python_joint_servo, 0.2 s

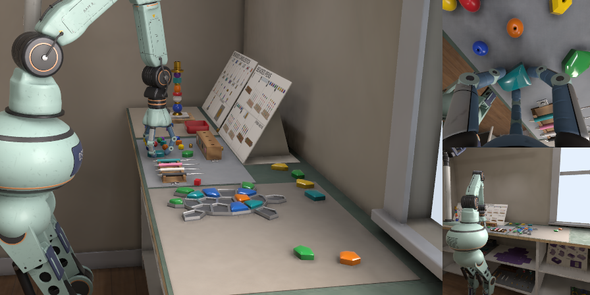R joints -26 38 127 -13 10 91, 327 168 817, 0 0 -100, 61 -79 0, 43, tips 0 -29 146, 26 15 147, -26 15 146. Torso joints 308. Base. Camera 277 -1790 1362, 13 96 -26, 99 -13 2
arm.servo_j([-0.449, 0.671, 2.216, -0.222, 0.177, 1.584])
arm.gripper.move(0.043)
arm.move_thumb(0.000, -0.029, 0.146)
arm.move_index(0.026, 0.015, 0.147)
arm.move_middle(-0.026, 0.015, 0.146)
torso.move(0.308)
base.move(0.000, 0.000, 0.000)

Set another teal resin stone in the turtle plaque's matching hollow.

arm.gripper.move(0.027)
arm.move_thumb(0.000, -0.027, 0.146)
arm.move_index(0.022, 0.013, 0.146)
arm.move_middle(-0.024, 0.014, 0.146)
